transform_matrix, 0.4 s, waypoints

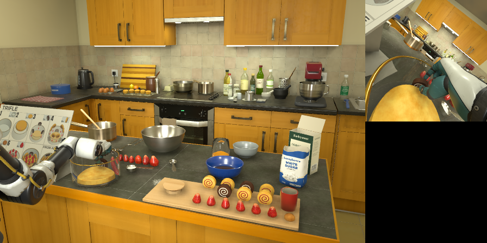R 711 -130 56, 50 8 -86, 85 13 50, 10, tips 15 30 124, 15 64 125, 7 45 66, -10 40 59, -21 39 54. Base. Camera -482 -712 557, 95 18 -25, 18 -98 -1
matrix: -0.159 0.854 0.496 0.711 0.987 0.134 0.085 -0.130 0.006 0.503 -0.864 0.056; gripper: 0.010; thumb: 0.015 0.030 0.124; index: 0.015 0.064 0.125; middle: 0.007 0.045 0.066; ring: -0.010 0.040 0.059; little: -0.021 0.039 0.054
base: 0.000 0.000 0.000

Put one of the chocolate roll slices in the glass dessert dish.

matrix: -0.159 0.854 0.496 0.711 0.987 0.135 0.084 -0.129 0.005 0.503 -0.864 0.061; gripper: 0.011; thumb: 0.015 0.028 0.124; index: 0.015 0.065 0.125; middle: 0.006 0.044 0.073; ring: -0.010 0.040 0.063; little: -0.021 0.039 0.057
